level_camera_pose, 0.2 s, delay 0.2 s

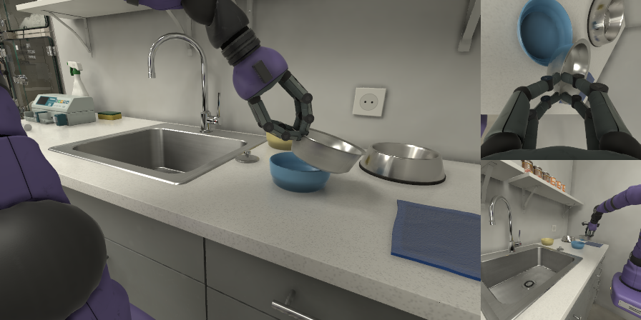R 99 96 465, 60 80 6, 79 -60 9, 0, tips 19 -6 146, 18 8 146, -18 7 146, -18 -7 146. Camera 1145, 0 32 95, 100 -1 0
R525524366560580506579440509000t500500500i500500500m500500500r500500500

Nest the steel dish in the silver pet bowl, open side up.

R546524377557580520575440526000t500514493i500477487m500478488r500522487
